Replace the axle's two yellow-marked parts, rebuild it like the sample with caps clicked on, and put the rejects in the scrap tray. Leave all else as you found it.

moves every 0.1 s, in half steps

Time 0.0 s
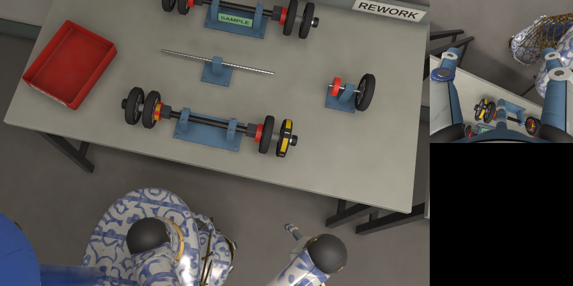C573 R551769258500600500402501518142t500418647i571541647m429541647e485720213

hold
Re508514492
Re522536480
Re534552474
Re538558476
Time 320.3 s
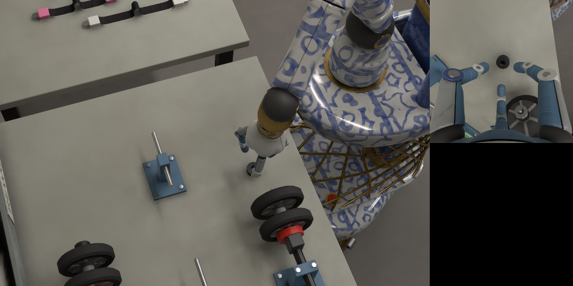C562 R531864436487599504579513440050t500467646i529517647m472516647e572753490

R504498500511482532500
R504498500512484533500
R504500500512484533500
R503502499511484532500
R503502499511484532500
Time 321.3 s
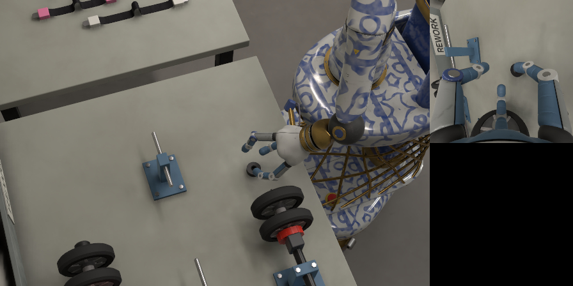C562 R531865437430571508567569473050t500467646i529517647m472516647e580753480

R503506499512484533500
R502506501511482532500
R502506501512482531500
R502506501512484531500
R502506501512484533500
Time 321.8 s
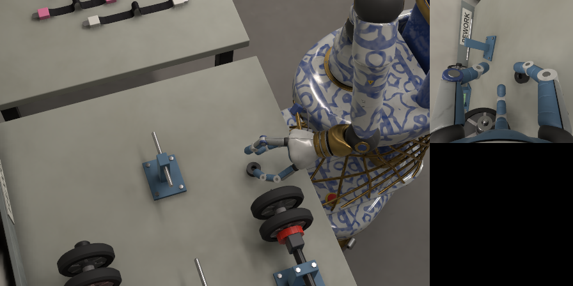C562 R531865437413550503549586489050t500467646i529517647m472516647e580759467

R503506499511484532500
R502506501510486530500
R501508503509486527500
R500514500506490518500
R500520500502496508500
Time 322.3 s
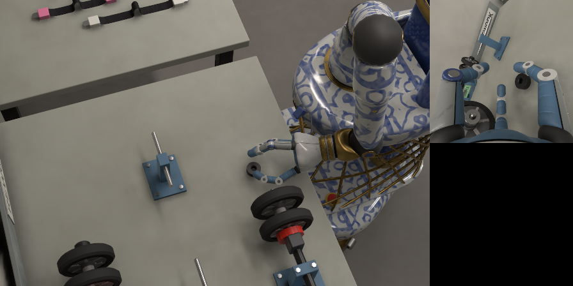C562 R531868436404526493526596501050t500467646i529517647m472516647e580770452

R500528500
R499534502
R499534502
R500528500
R500518500
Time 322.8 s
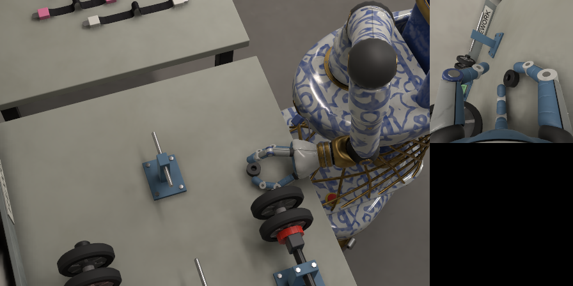C562 R531876437404526494526597501050t500467646i529516647m472516647e579779444

hold
Rm500501500
R500500500t500502500i498500500m503499500
Rt500508500i496499500m505498500
Rt500507500
Ri496499500m505498500
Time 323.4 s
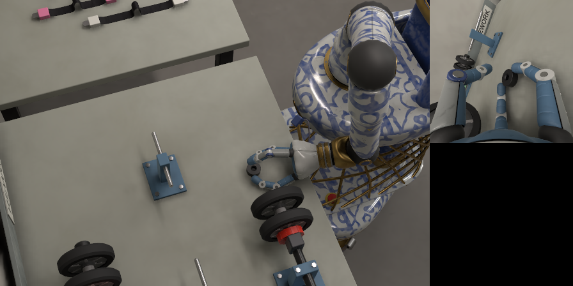C562 R531876437404526494526597501040t500474646i525514646m476514647e578779444

Rt500504500i496498500m505498500
Ri496498500m504498500
Rt500501500i498499499m503498499
Rt500503498i493497497m507496496
Rt500507497i489494495m512494494
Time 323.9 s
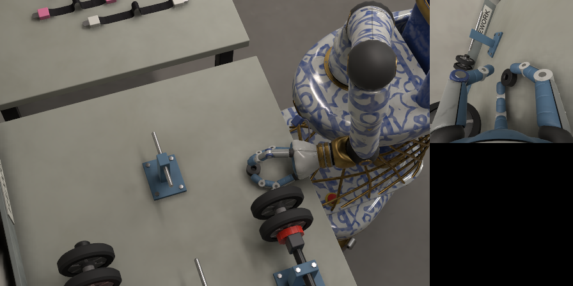C562 R531876437404526494526597501034t500478645i524512646m478511646e578779444

Rt500509496i486493494m514493493
Rm513495495
Rt500503499
hold
hold
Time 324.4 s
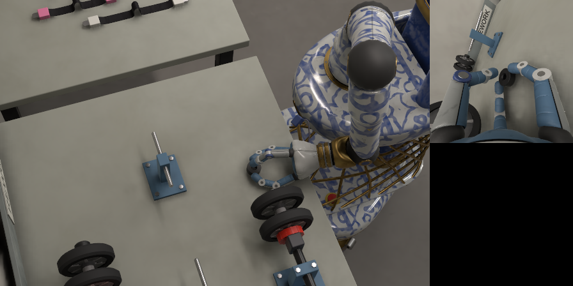C562 R531876437404526494526597501026t500485643i523508645m478507645e578779444

R502492501501500498500
R502484501500500496500
R500486500501500491500
R497494501501500487500
R497498501499500486500
